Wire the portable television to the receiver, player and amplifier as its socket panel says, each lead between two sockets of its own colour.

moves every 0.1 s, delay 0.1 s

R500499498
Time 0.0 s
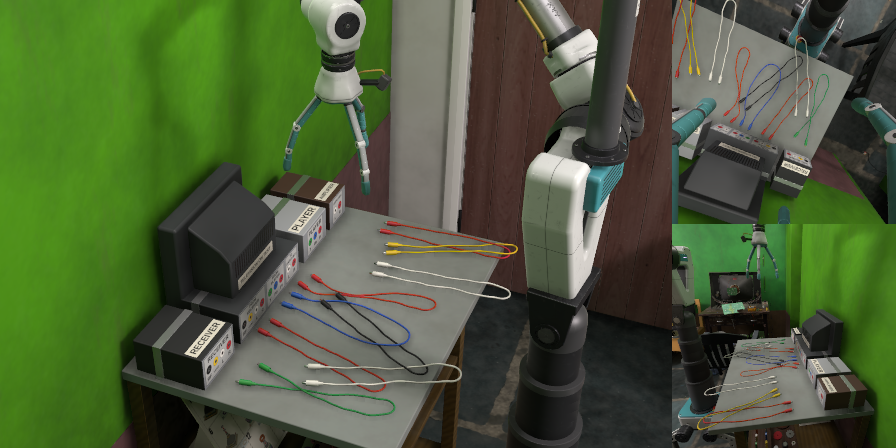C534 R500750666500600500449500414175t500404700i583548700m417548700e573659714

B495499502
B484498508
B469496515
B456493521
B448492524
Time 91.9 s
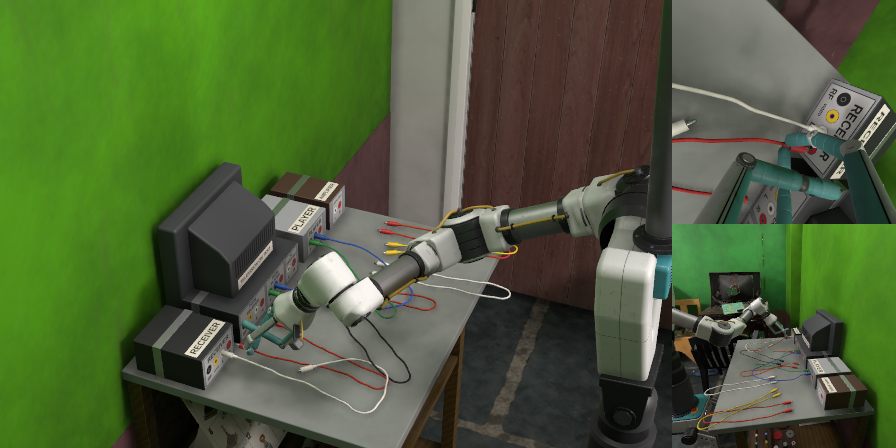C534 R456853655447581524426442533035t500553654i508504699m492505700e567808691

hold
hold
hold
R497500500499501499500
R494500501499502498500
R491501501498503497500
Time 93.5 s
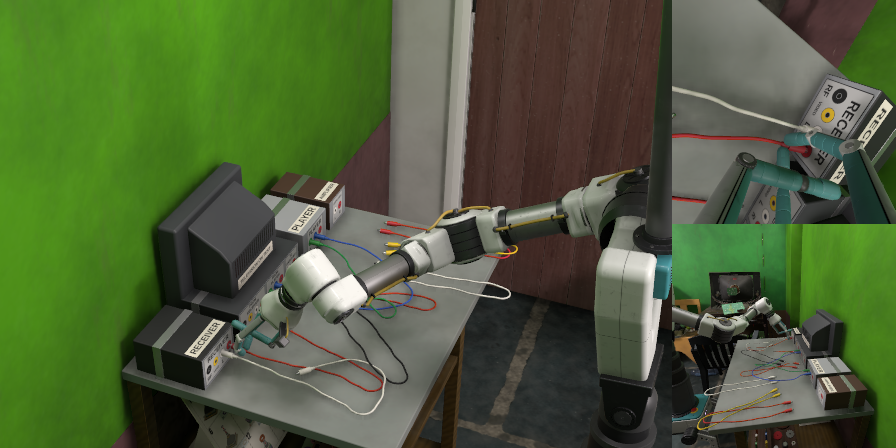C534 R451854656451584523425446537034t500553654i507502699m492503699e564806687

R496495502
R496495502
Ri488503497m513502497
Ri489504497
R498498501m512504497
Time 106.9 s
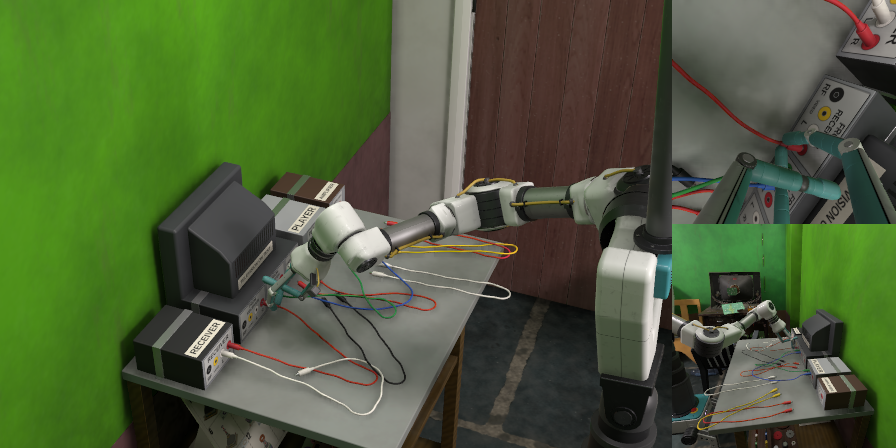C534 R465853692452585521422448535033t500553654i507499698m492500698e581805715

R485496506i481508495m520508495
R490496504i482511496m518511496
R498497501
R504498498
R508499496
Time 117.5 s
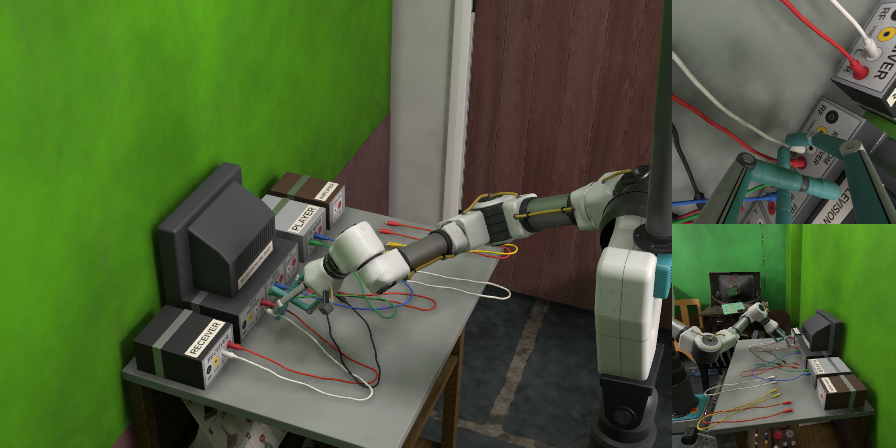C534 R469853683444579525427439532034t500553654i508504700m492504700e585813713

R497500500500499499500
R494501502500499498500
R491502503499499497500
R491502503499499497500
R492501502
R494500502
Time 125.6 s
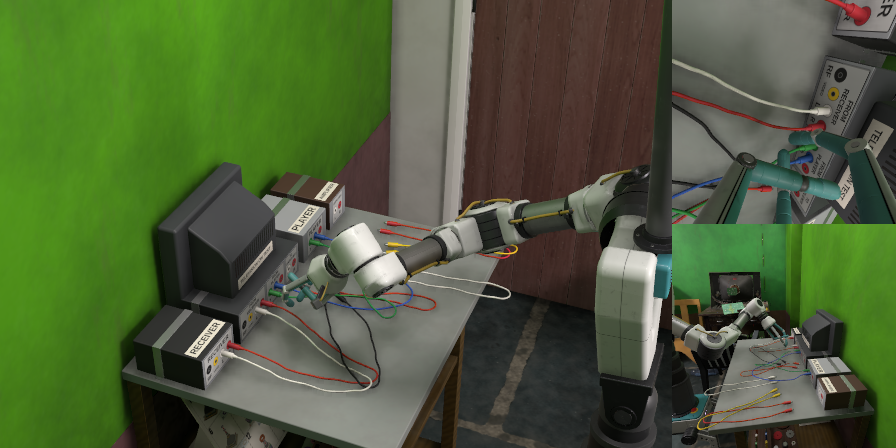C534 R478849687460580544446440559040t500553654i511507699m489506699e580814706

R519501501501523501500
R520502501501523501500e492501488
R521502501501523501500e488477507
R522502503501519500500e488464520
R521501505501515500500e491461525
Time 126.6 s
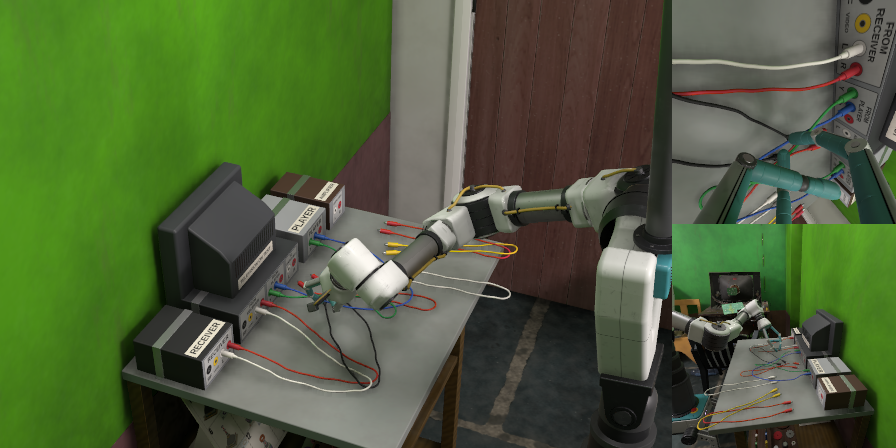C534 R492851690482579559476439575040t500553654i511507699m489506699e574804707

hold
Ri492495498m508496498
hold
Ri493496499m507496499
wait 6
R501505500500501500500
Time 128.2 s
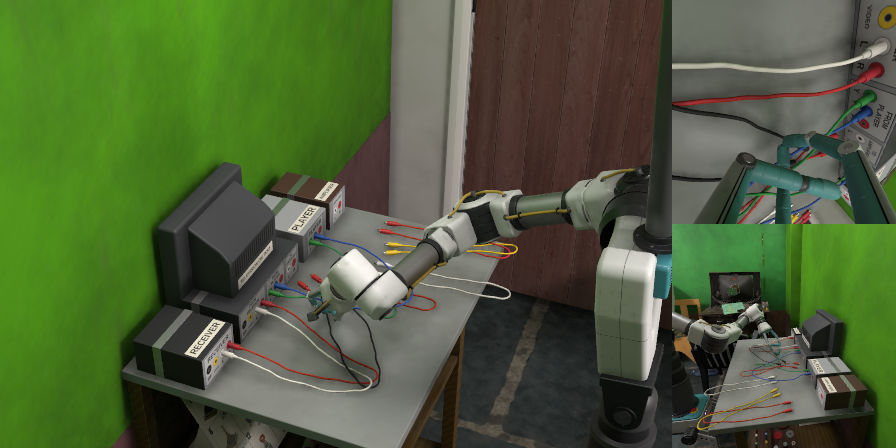C534 R493858691483579559477438575030t500553654i505502699m495502699e575807706

R503510494500499500500
R505503489500498500500e502501501
R510501482500496500500e502502501
R513500476500494500500i497497498m504497498e503503501
R516500473500493500500i496495497m506496497
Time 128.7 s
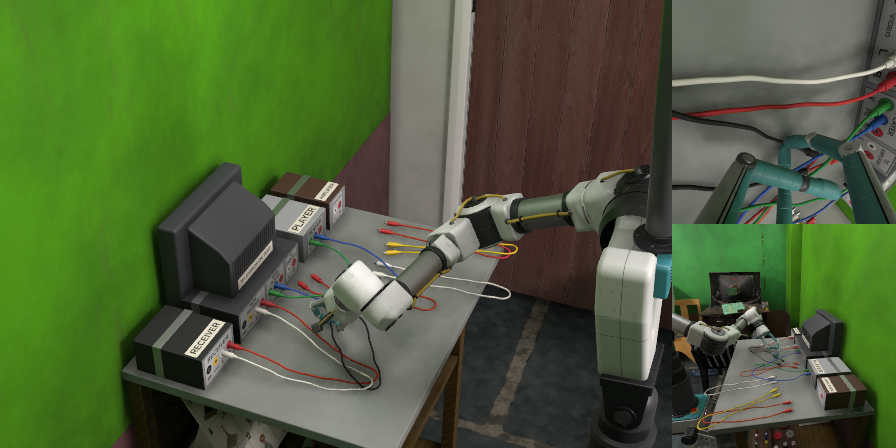C534 R495862687481579559475438575031t500553654i505504699m495504699e576809706

R517500472500492500500i494493496m507494496
R519500473499492500500i493493496m508494496
R519500474499493500500i491493496m508494497
R518501478500494499500i490494497m509495497e503502502
R514500483500495499500i488495497m506498499e500497503
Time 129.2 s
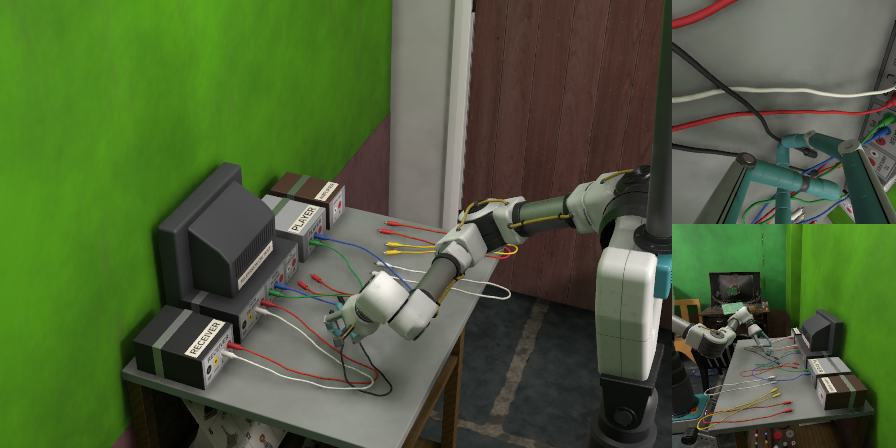C534 R501862676474579556468438572028t500553654i505500697m497500697e578812705

R509497489i489497498m505500499e497489506
R505491496i489498497m503500499e495484508
R500482504i496500498m502501499e494478511
R496474511i499501499m503501499e494473514
R492473519i500501499e495465519
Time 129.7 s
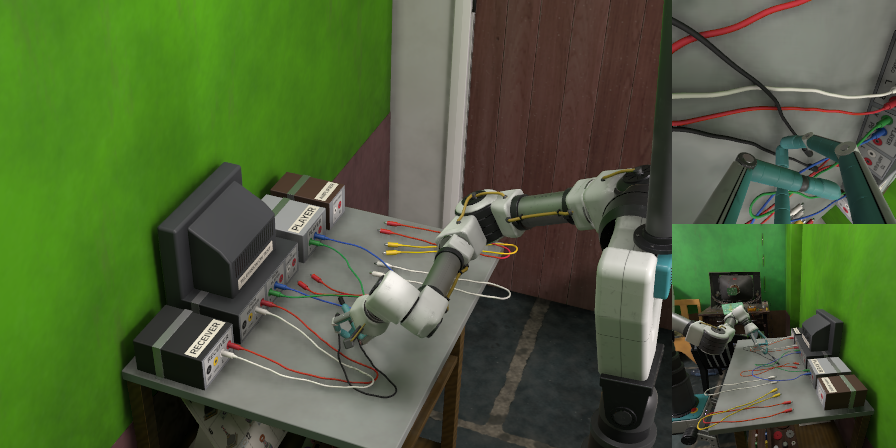C534 R504858674473579555465438571029t500553654i503501698m493501699e577808708

R490476524e497459522
R491482523i499500499e498463520
R493487517e500472515
R496493509e500484508
hold
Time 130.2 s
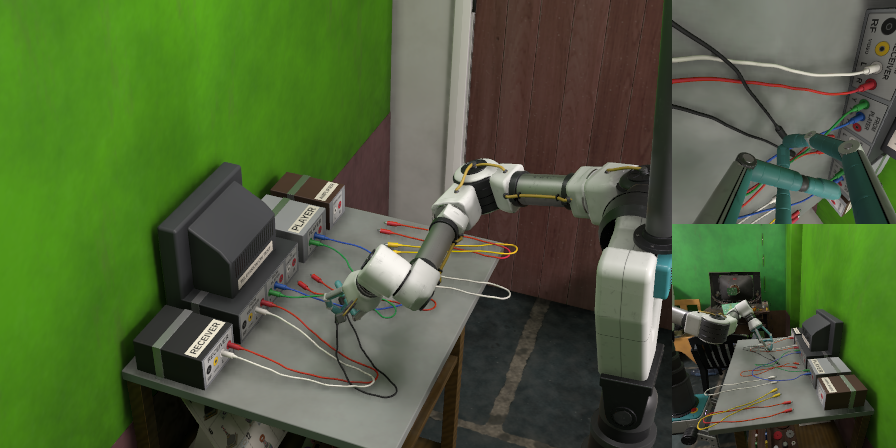C534 R501851682473579555465439571030t500553654i505502698m495502699e575794715

hold
hold
Ri506505501m494504501
hold
hold
Rm498502500
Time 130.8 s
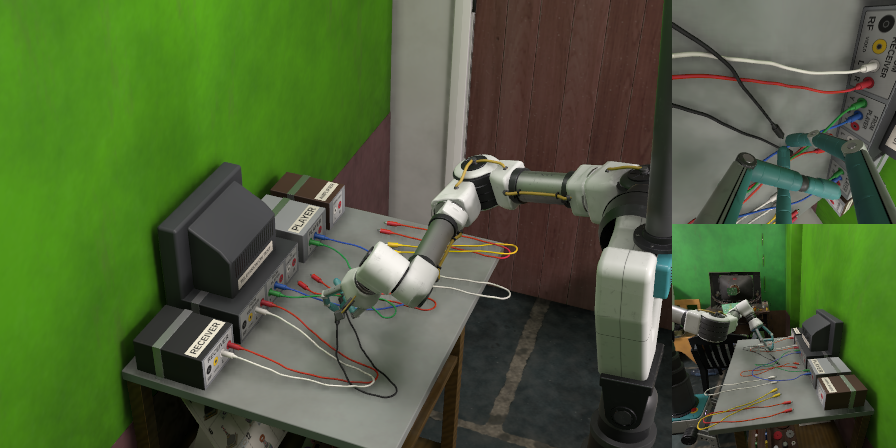C534 R500850684473579555465439571037t500553654i509506699m491505699e575792716

Ri501500500
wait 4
R499499499500506500500e494494496
R497499500500511500500e488488491
R495498500501517500500e482483486
R495498500501520500500e480482482
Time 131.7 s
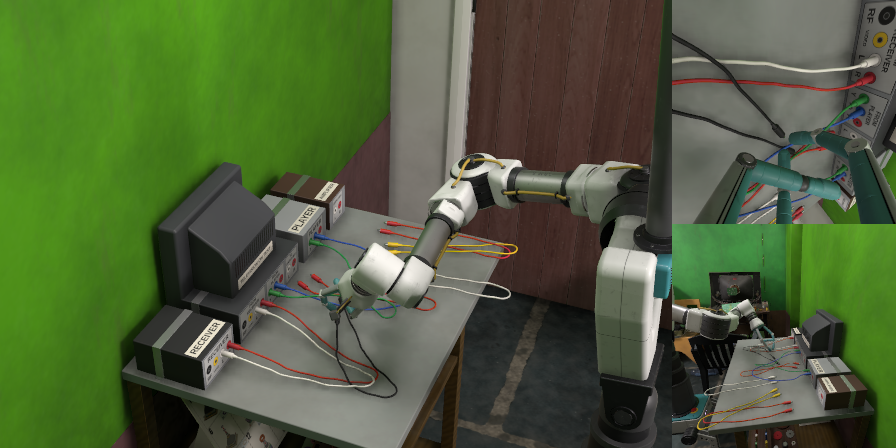C534 R499850684477579557470439573041t500553654i512507699m489507699e573790715

R495499499500522500500e480482480
R494498499500522500500e481482480
R494498500500521500500e483482481
R495498501500519500500e485483483
R496498501500513501500e491488489
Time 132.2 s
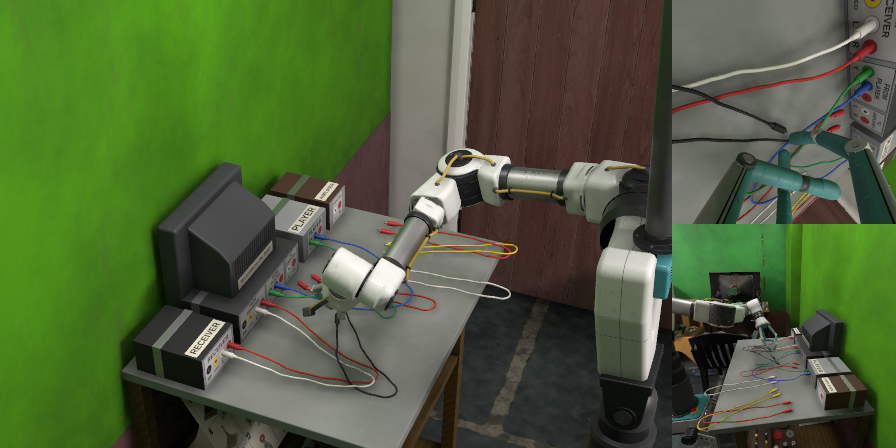C534 R498850684495579561492439578041t500553654i512507699m489507699e565782706

hold
hold
hold
hold
R500505499e498497498
R501512499e497493497
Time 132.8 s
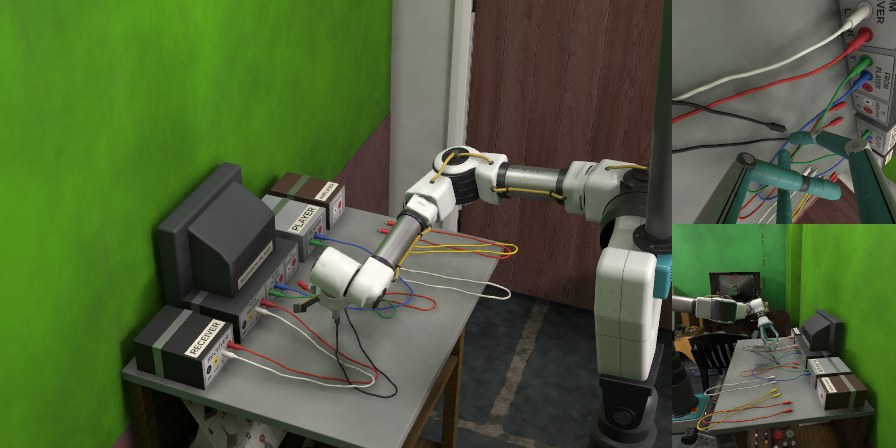C534 R498850685501579561501439579041t500553654i512507699m489507699e562779704

R501521499e497498496
R501527499500501500500e498507495
R501525500
R500519499
R500510499
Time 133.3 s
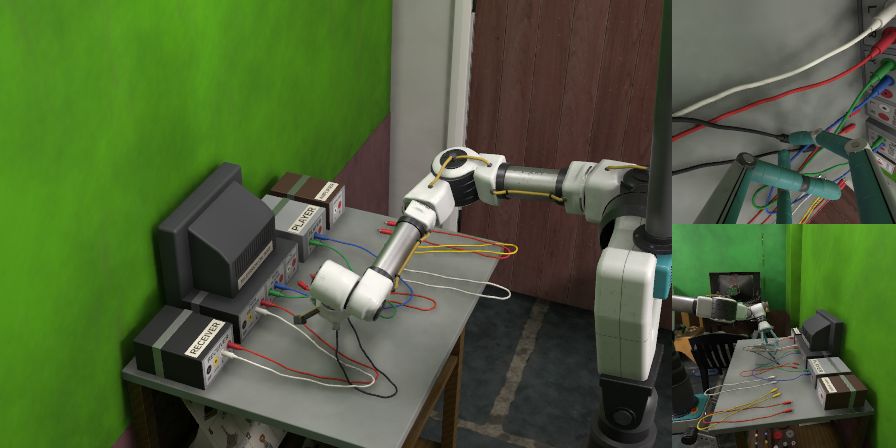C534 R498859685502579561502439579041t500553654i512507699m489507699e562780702

hold
hold
R501499499
hold
hold
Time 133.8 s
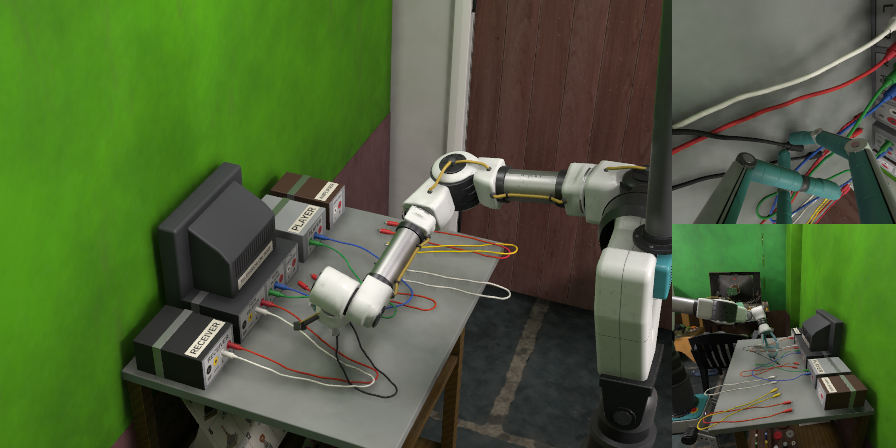C534 R498862685502579561502439579041t500553654i512507699m489507699e562781702

Ri493496499m507496499
hold
Ri493496499m507496499
Ri492496498m508496498
Ri490496497m509496497
Ri489497496m511496496
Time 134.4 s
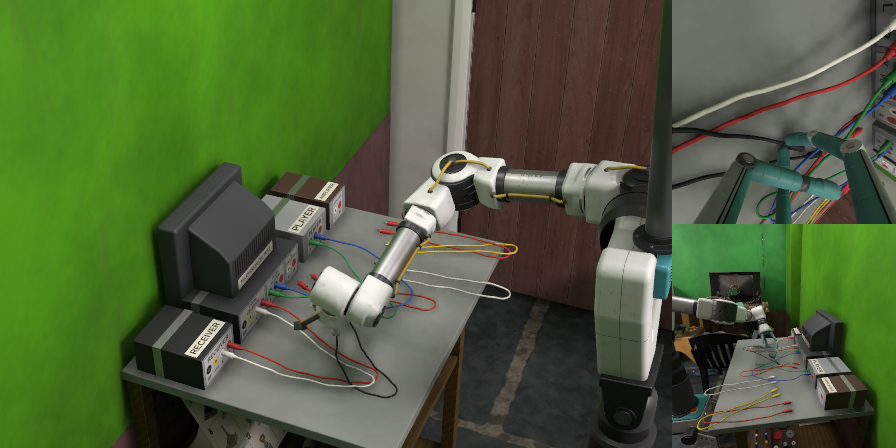C534 R498862685502579561502439579035t500553654i508504700m492504700e562781702

Ri488498496m512498496
Ri488499496m512499496
Ri487500496m513500496
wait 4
R500498499
R500497499
R500496498
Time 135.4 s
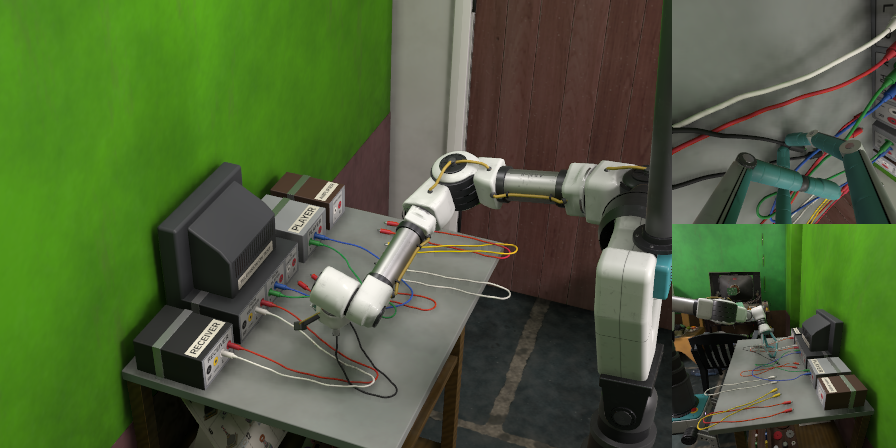C534 R498862685502579561502439579034t500553654i508504700m492504700e562781702

R500492495
R500486490500499500500e496491496
R497472487500496500500e494473496
R494462485500493500500e492457495
R486466478500487500500e490456489
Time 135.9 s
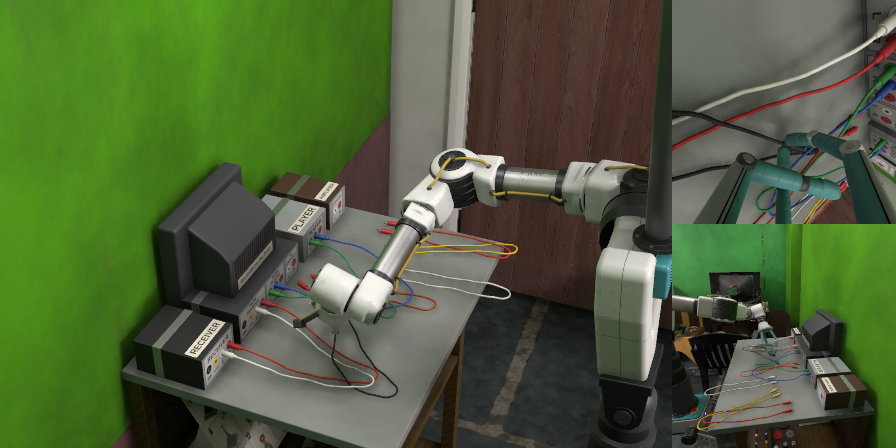C534 R497859683501579561501439579035t500553654i508504700m492504700e561778701

R479479471500483499500e489470482
R475491468500479499500e490485481
R474496469500478499500e493493485
R476497472500477500500e495496490
R478498473499477500500e497497494
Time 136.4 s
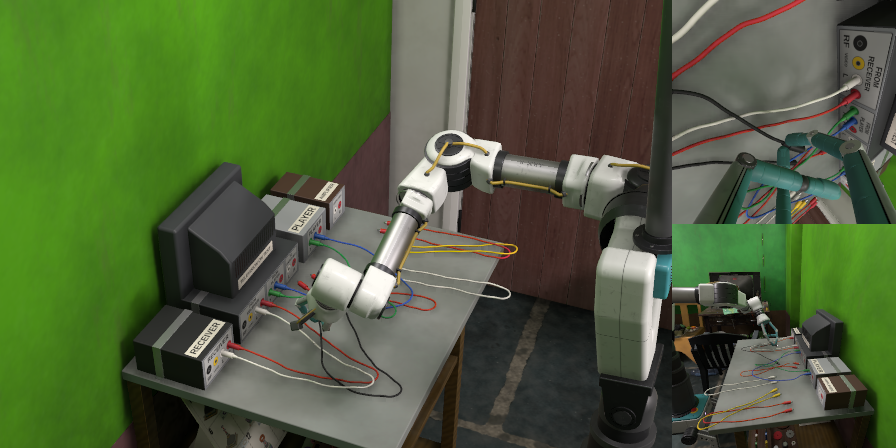C534 R488849672486579560481439577035t500553654i508504700m492504700e556765695

R479499474499477500500
R479499474499477500500e500503499
R479499475499477500500e500505499
R479499475499477500500e500503500
R479499476500477500500e499500498
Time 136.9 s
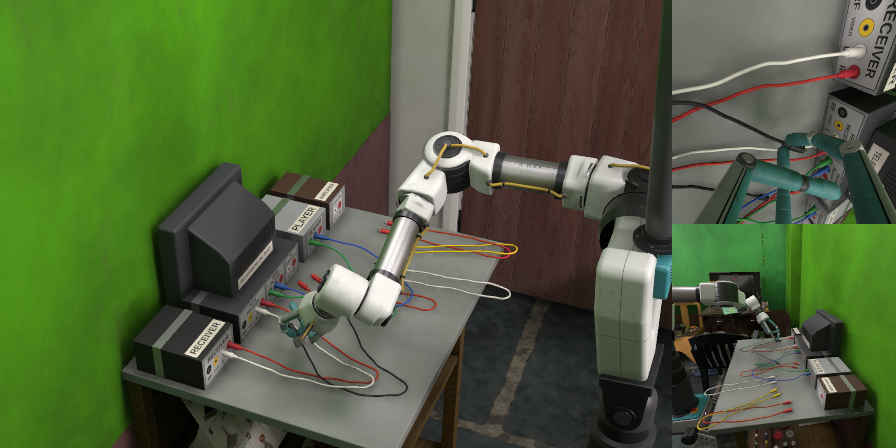C534 R478849662470580552458440568035t500553654i508504700m492504700e556765693

R478499476500477500500e499499498
R476499475499477500500e499499498
R475499473499477500500e499500497
R471499470499477500500e497501492
R467499468499478501500e494503486
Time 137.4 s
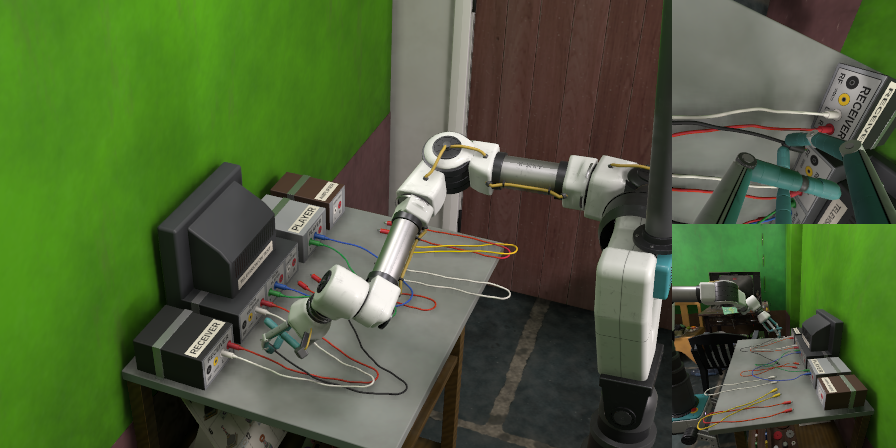C534 R466849650453580537436441549035t500553654i508504700m492504700e555765691

R464503468499483501500e492507478
R464507470500488501500
R470510479
R479510487500497500500
R489506495
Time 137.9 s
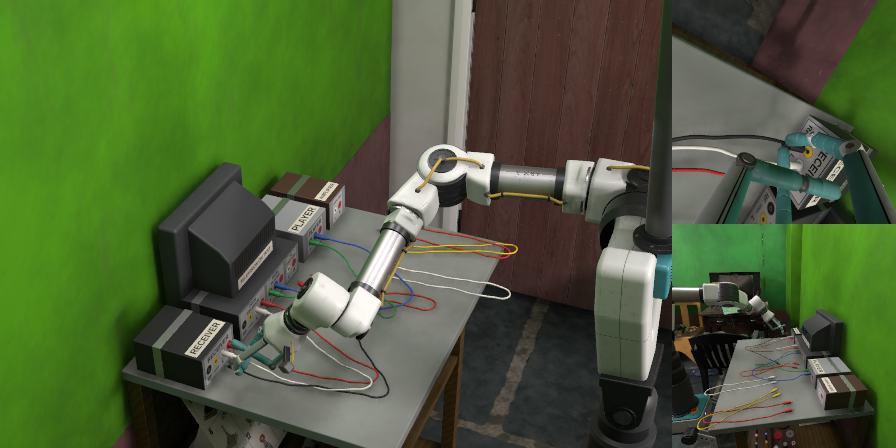C534 R451851637446580525427441533035t500553654i508504700m492504700e552767682

R496503498
hold
hold
hold
R497499501499500498500
R493499502498500496500
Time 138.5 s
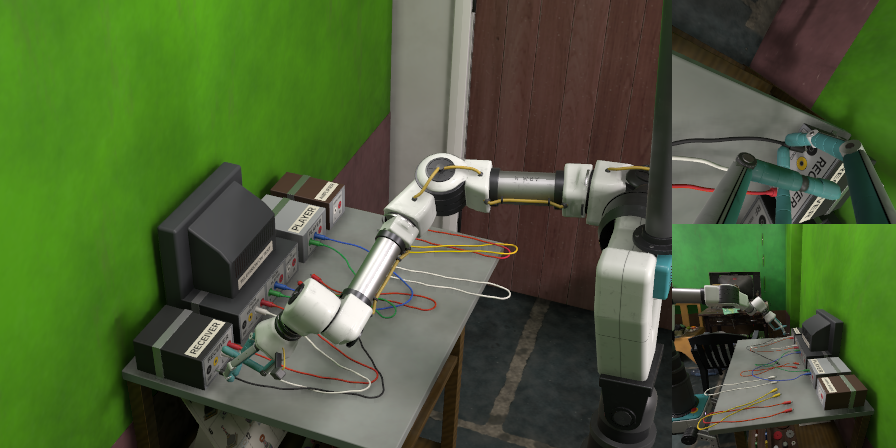C534 R447853636446580524426441532035t500553654i508504700m492504700e551769679

R491498503497500494500
R491498503497500494500
R492498502
R494498502
R495499501
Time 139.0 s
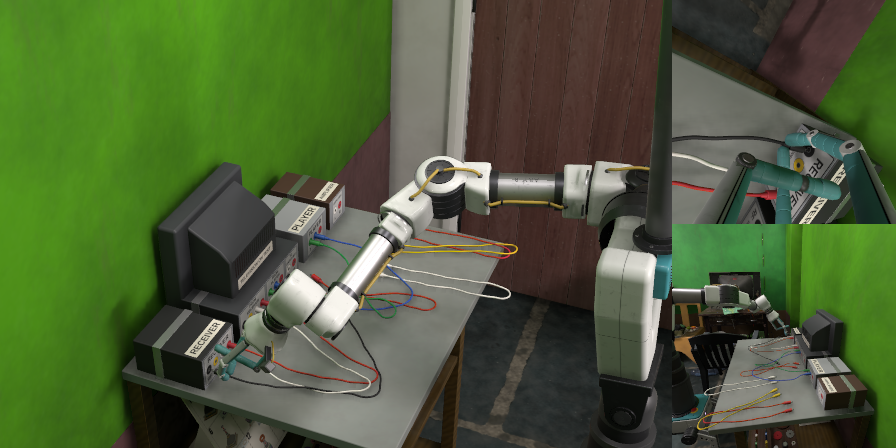C534 R444853637452585521422447534035t500553654i508504700m492504700e550770677

R497499501
R498499501
hold
hold
hold
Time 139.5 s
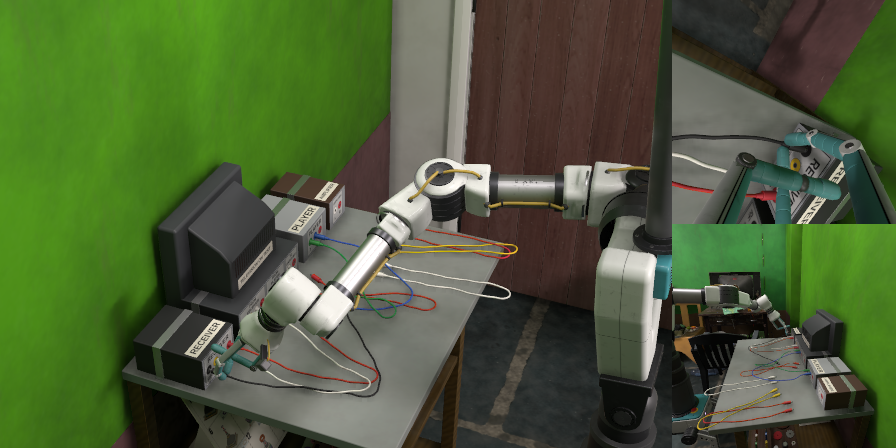C534 R443853638452585521422448535034t500553654i508503700m492503700e550770676

R497498500
R495497501
R495497501
Ri488502496m513502496
Ri488503497m513504497
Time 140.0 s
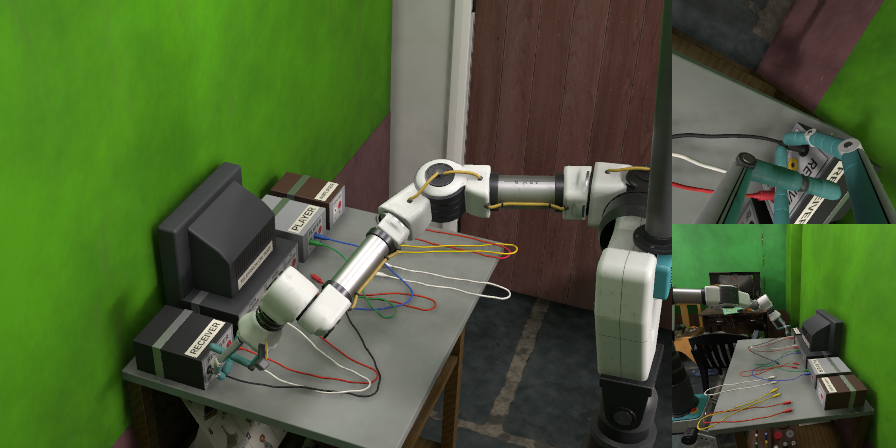C534 R442853638452585521422448535033t500553654i507501699m492501699e550770675

Ri488504497
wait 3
Ri488499495m513499495
Ri484500494m517500494
Ri480501493m521502493
Rm521502493
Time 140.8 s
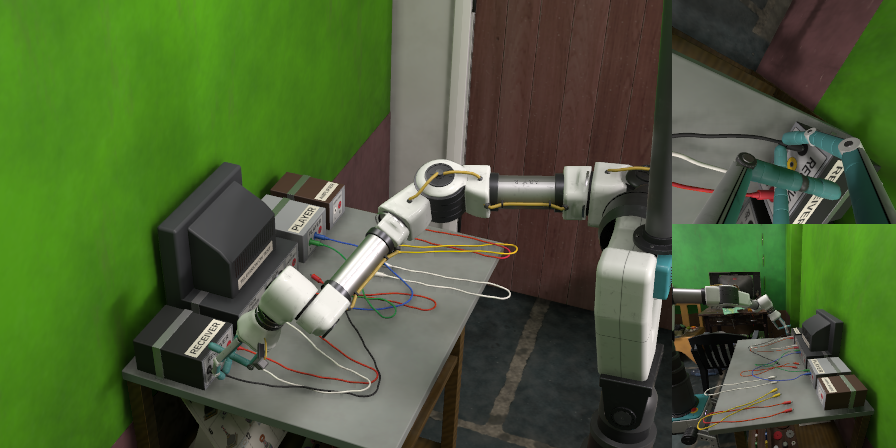C534 R442853638452585521422448535033t500553654i508500698m492500699e550770675

hold
Rm517501495
hold
hold
hold
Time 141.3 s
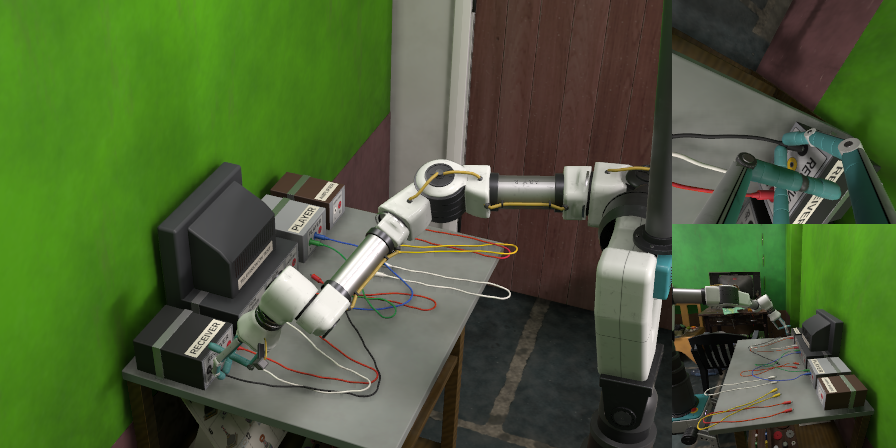C534 R442853638452585521422448535033t500553654i507500699m492500699e550770675

R494498503
R489498505
R484497508i481503494e497502486
R483497510i483506495m518505496
R485497510i484508496m516509497
R490498507i484511497m515512498
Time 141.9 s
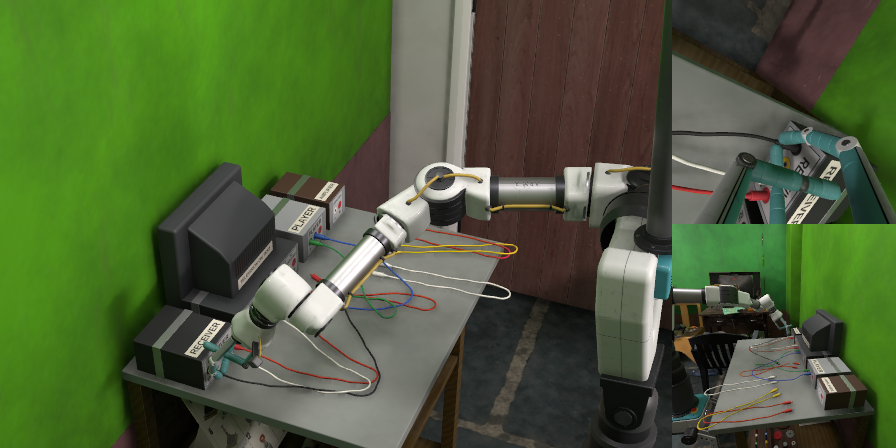C534 R439853639452585521422448535035t500553654i507496697m491495698e550770672

R497499503
R504500500
R507501498
R508501497
R506500498
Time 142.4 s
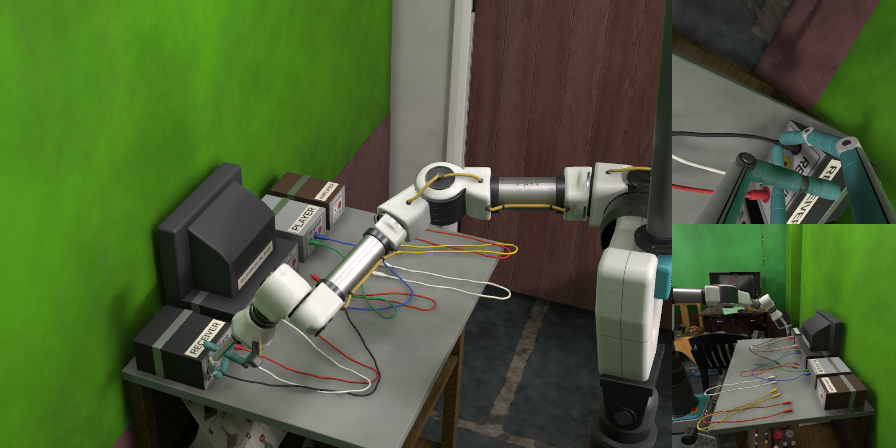C534 R440852639452585521422448535033t500553654i507498698m492497698e550770673

hold
hold
hold
Ri505503500m495503500
Ri509505500m491505500
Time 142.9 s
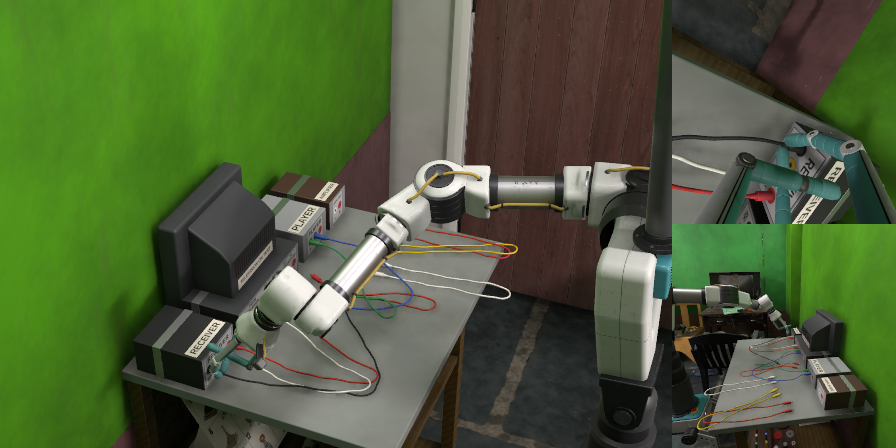C534 R441853638452585521422448535034t500553654i507504699m492503699e550770674

Ri512507500m488506500
Rm492504500
Ri499500500m502500500
Ri494497500m506498500
Rm507498500
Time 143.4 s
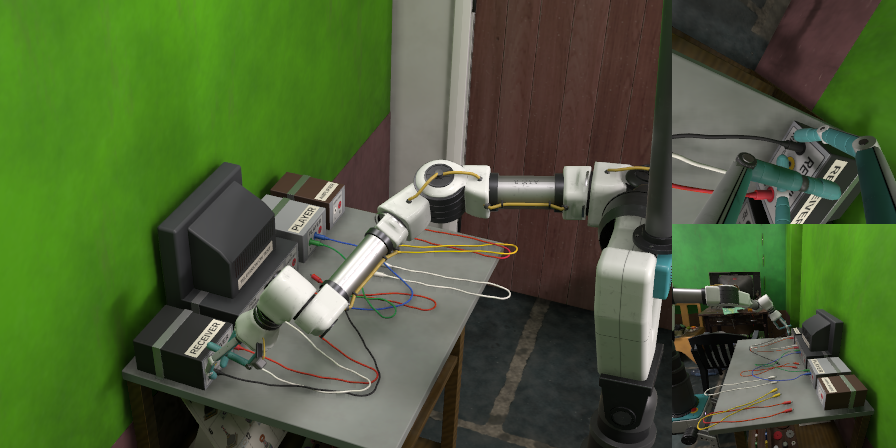C534 R441853638452585521422447535048t500553654i516509699m483508699e550770674

hold
hold
hold
R503492498
R507486499
R518481506e504484522
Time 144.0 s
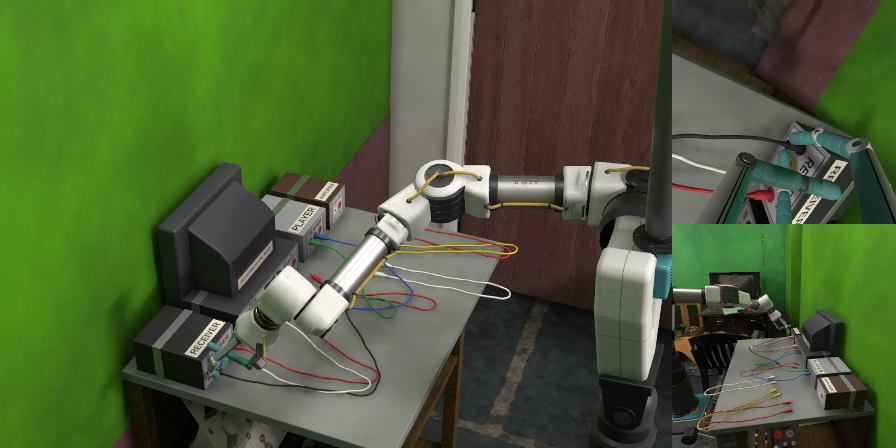C534 R441852638452585521422447535041t500553654i512507699m488507699e550770674

R530482515500501500500e508481535
R541488526501505500500e513483544
R547495531501509500500e515489544
R550500534502514500500e515493538
R549502535502517501500e514497533
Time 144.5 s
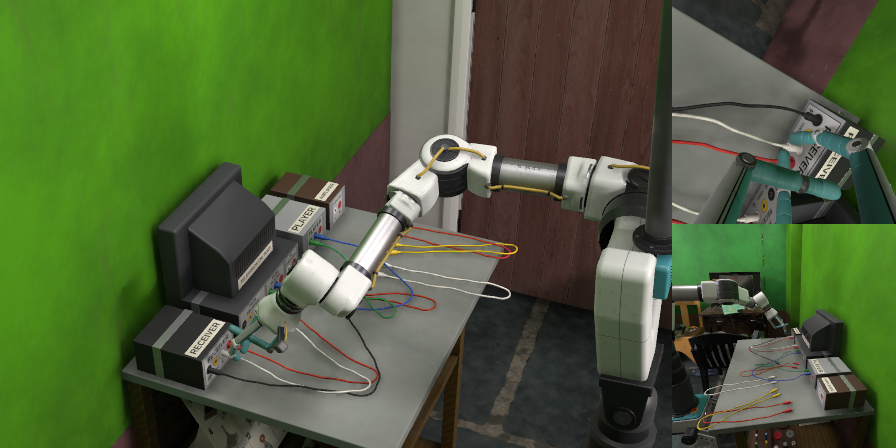C534 R453847645452585524424447538041t500553654i512507699m488507699e554763689

R547503534502520501500e513499527
R545503532502521502500e511501522
R543503530503521502500e510501519
R542503530503522502500e509502516
R542503530503522502500
